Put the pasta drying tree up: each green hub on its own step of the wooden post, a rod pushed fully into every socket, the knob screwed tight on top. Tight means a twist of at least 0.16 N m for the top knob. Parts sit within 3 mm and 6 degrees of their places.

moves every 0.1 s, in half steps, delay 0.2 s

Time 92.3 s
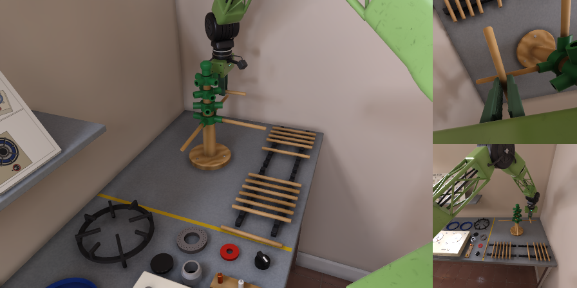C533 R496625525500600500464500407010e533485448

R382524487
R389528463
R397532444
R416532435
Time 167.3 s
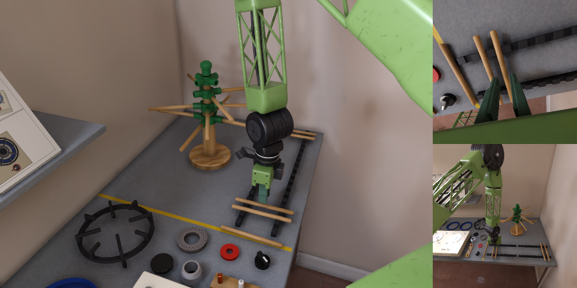C533 R529664427500600500537500593020e520486441

R500532500500500500500
R498528499
R499522502
R500512500
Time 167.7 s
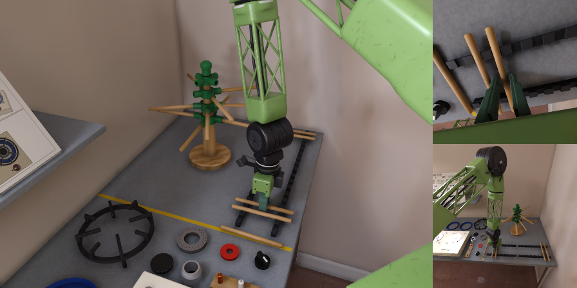C533 R529671427500600500537500593020e519494444

hold
hold
hold
R502498501500500500479
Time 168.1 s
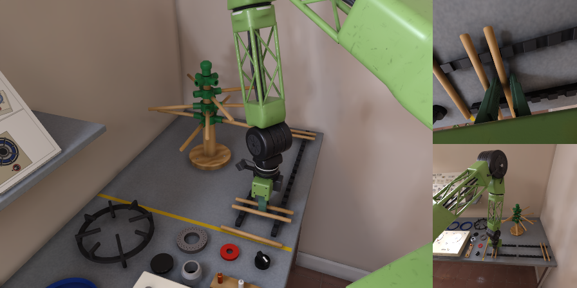C533 R529673427500600500537500593020e518496445

hold
R500500500
hold
hold
hold
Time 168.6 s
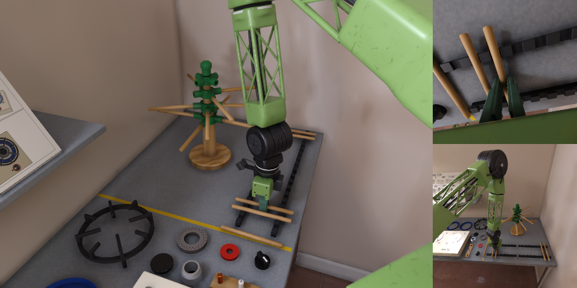C533 R529672427500600500537500593011e519495445

R500498500
R500478500
R500458500500502500500
R495452504500512500500
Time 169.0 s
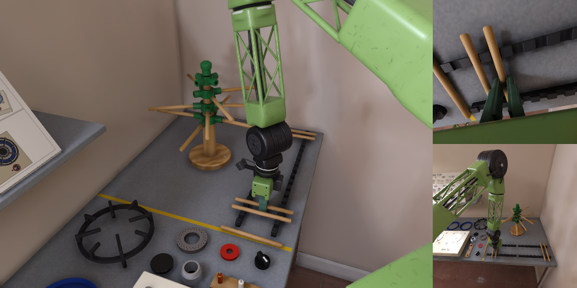C533 R529672427500600500537500593010e519493444

R486452510500524500500
R474440516498540499500
R464424519500552500500
R456418520500558500500
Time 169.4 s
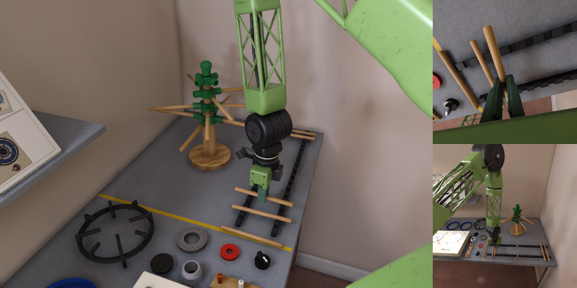C533 R527661428500600500550500587010e521480437

R452418520500560500500
R449422520500558500500
R447426519500554500500
R439428520500554500500
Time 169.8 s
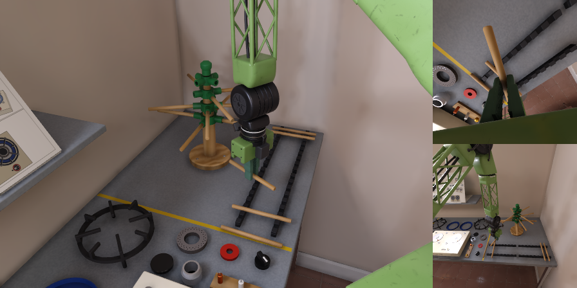C533 R517642433500600500583500556010e522462424

R431428522500556500500
R424434524500558500500
R420440529499558502500
R417448537499558502500
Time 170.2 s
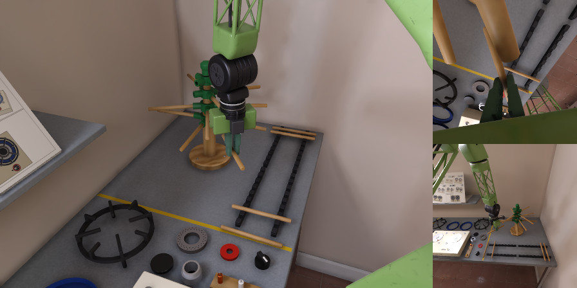C533 R503626437500600500599500517010e521450412

R417456541499556502500
R417466551497556500500
R417474558497558500500
R422482567499558502500
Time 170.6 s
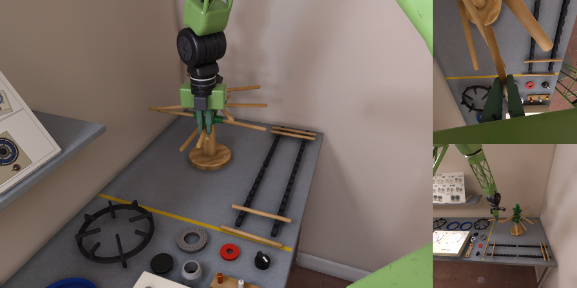C533 R484615446500600499596500472010e518449407

R428490574500556503500
R433496580500556503500
R440500585499556502500
R450502584499554502500
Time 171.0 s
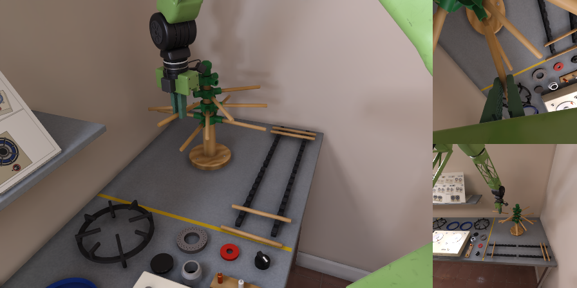C533 R467611461498600498575500433010e513456411

R464504578500548503500
R483504559500534503500
R499502536502518501500
R506500516502508501500
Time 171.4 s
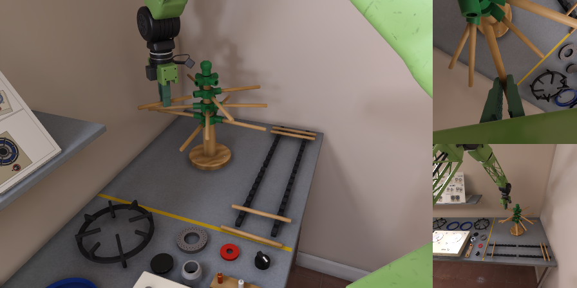C533 R457612478497600498544499410010e511466419

hold
hold
hold
hold
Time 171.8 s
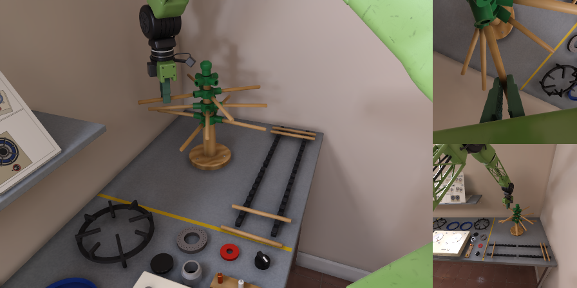C533 R458612482496600498538500408010e511466420

R502500501
R506500502
R509500504501500498500
R511500505
R509500504
R510500503
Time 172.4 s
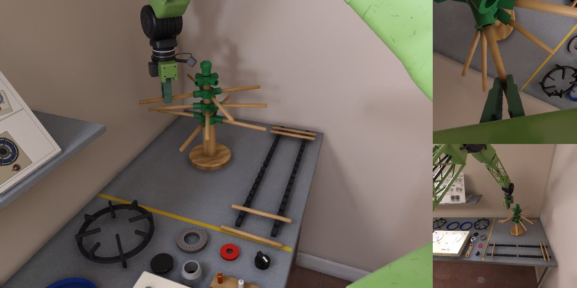C533 R459612482496600499538500408010e512466420

R510502503501500498500
R511504505
R511504505501498496500
R512504504501498496500
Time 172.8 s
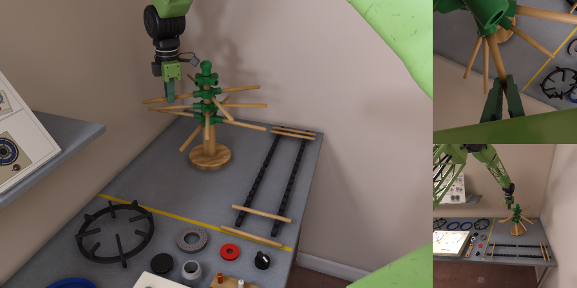C533 R461612483497600499538500408010e513466421

R509504501502500497500
R510504503502500497500
R509502504
R509500504
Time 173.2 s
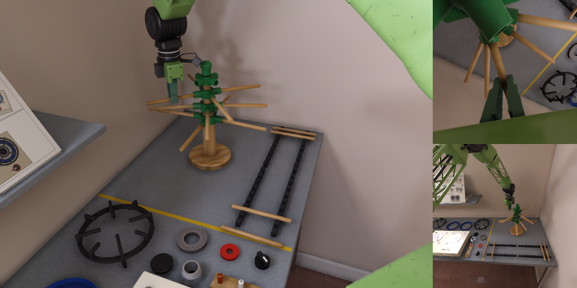C533 R464613484500600500539500408010e513466421

hold
hold
hold
R500500500500500500500
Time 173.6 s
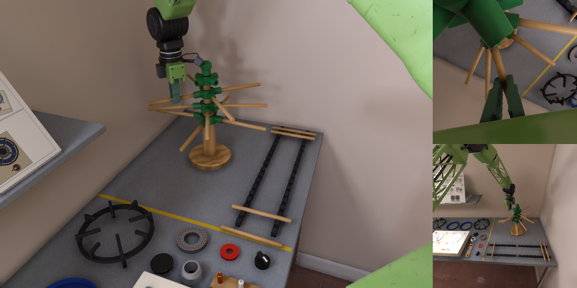C533 R465613484500600500539500408010e514466421

hold
hold
hold
R500500500
hold
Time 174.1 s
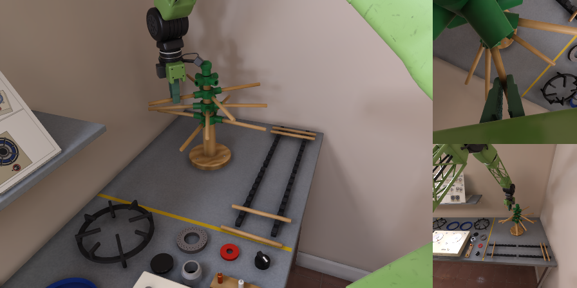C533 R465613484500600500539500408010e514466422

hold
hold
R500500500500500500510
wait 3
R500498500
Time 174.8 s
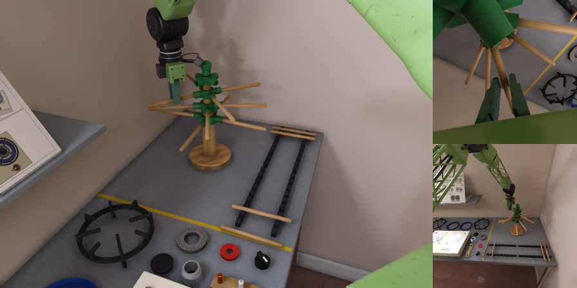C533 R465613484500600500539500408020e514466422

R503478502
R505452506
R515430528500506500500
R527420556500514500500
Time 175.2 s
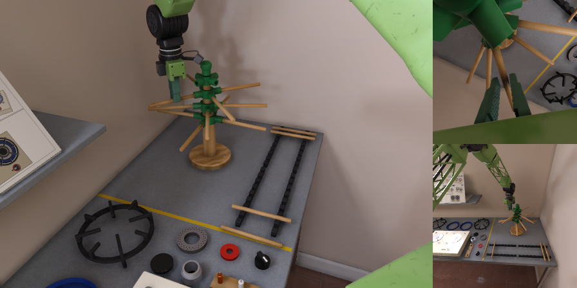C533 R465608485500600500539500408020e515463420

R545432579500518500500
R561446590500520500500
R575470591500522500500
R589492585500520500500
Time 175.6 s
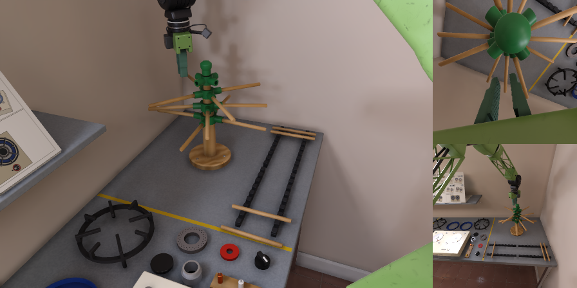C533 R475593501500600501527500404020e525459424

R596514576500518500500
R601532565500518500500
R603548552501518498500
R604558540501516498500
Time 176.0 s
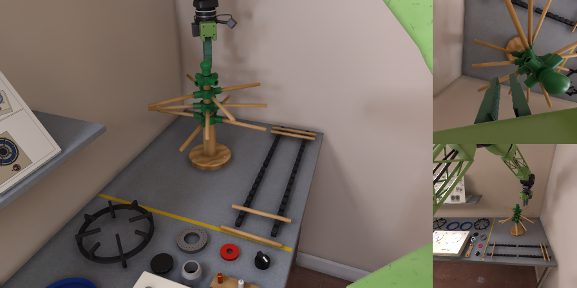C533 R496595518500600500512500401020e538464435

R602566529500514500500
R601574523500514500500
R599578516500516500500
R595580509500516500500
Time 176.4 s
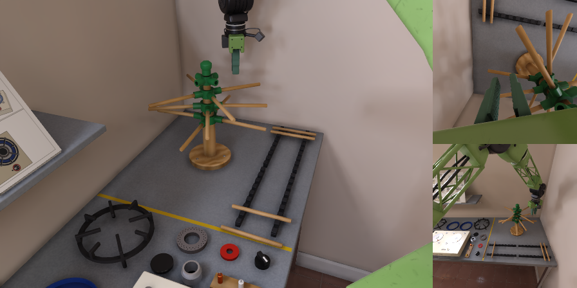C533 R519610526500600500500500400020e549470445

R594584503501516498500
R590586501503516500500
R590588495500518500500
R589590492500520500500
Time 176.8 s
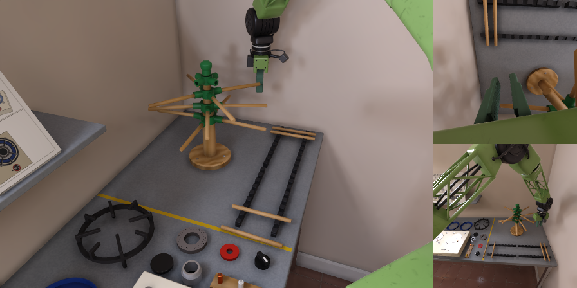C533 R540628527500600500488500401020e560478454

R585592492500520500500
R583590488500522500500
R573582488500520500500
R560572489501518498500
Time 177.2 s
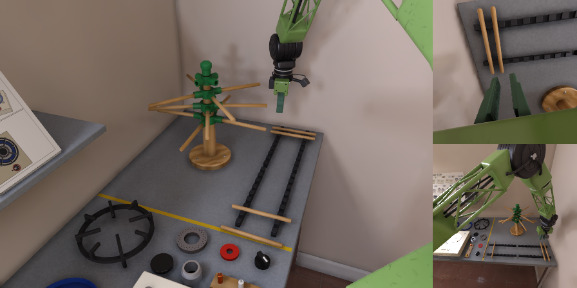C533 R559649525500600500472500404020e571489462

R537554492501512498500
R515538496500506500500
R504520498
R502506501
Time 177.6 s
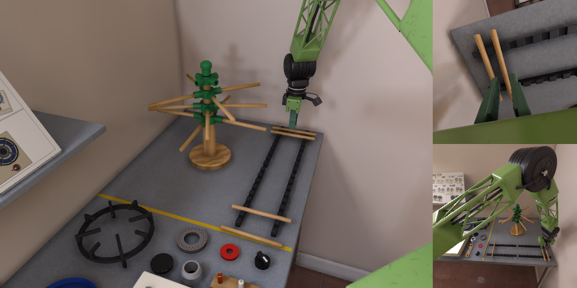C533 R568662523500600500463500407020e576498467

R500500500
hold
R500502500
R500512500
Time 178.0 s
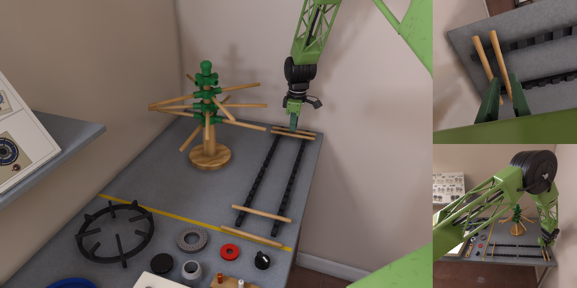C533 R568663523500600500463500407020e576498468

R500526500
R500534500
R500534500
R500530500
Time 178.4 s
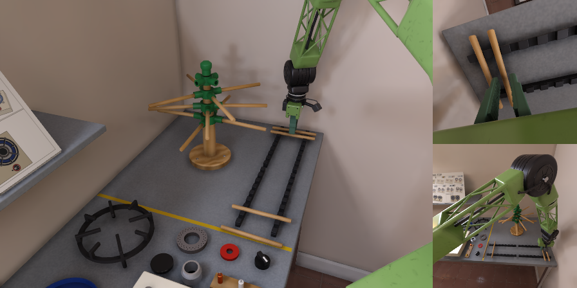C533 R568668523500600500463500407020e576502469

R500524500
R500514500
hold
hold
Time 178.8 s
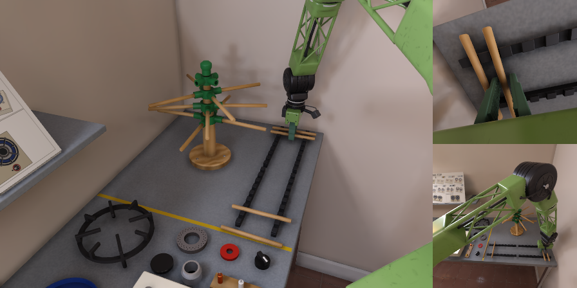C533 R568673523500600500463500407020e576507471

R500500500500500500479
hold
hold
hold
hold
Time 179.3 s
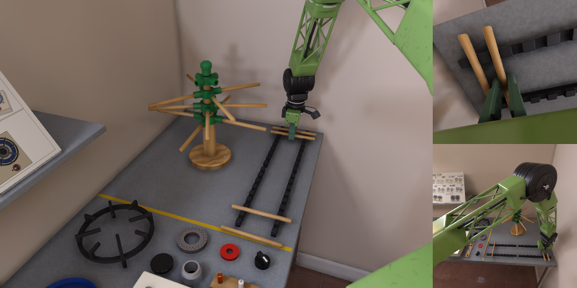C533 R568673523500600500463500407011e576507471

hold
R500498500
R500482500
R500462500
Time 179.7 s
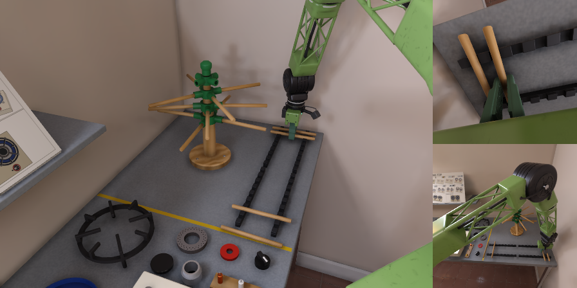C533 R568673523500600500463500407010e576507471

R488452503
R469456510500504500500
R442450520500506500500
R420436526500506500500
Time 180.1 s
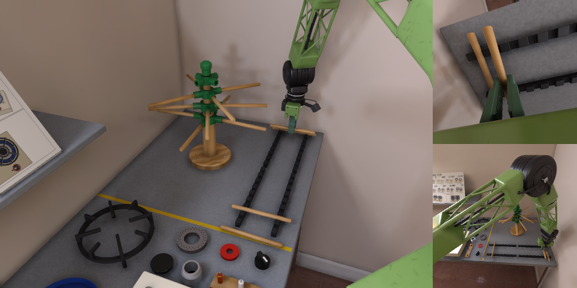C533 R565663524500600500461500408010e574500468

R409426531500508500500
R404424532500508500500
R402424534500506500500
R404424535500506500500
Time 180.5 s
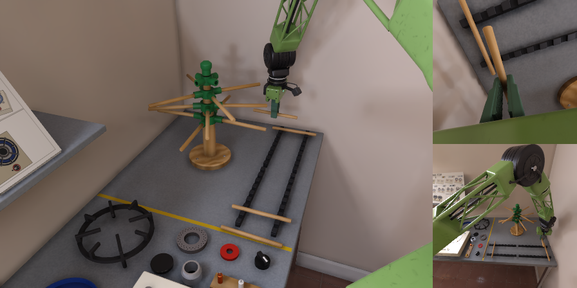C533 R545648531500600500456500410010e562493462

R402424534500506500500
R402426531502504501500
R400430527500504500500
R396430522499506502500
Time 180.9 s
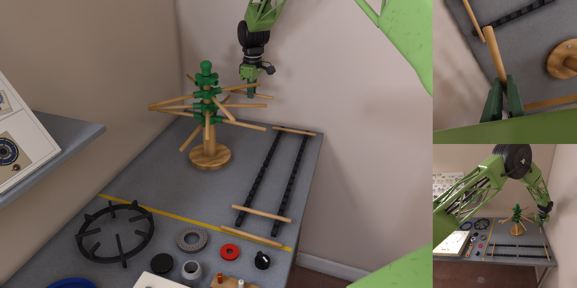C533 R523631538500600501453501412010e551489457

R394432515500506500500
R392434507500508500500
R389440490502510501500
R390448475502512501500
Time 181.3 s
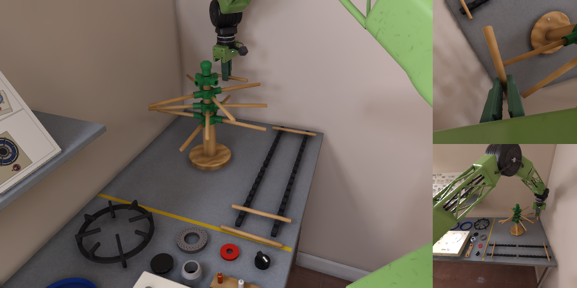C533 R499615541501600500448500415010e538489452

R392454455500516500500
R395464440500518500500
R410474433500518500500
R428482432499518502500
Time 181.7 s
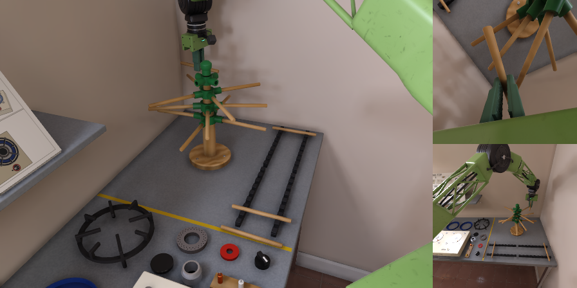C533 R475605532501600501438501421010e525486443

R457492443499514502500
R483496461500508500500
R498498479
hold
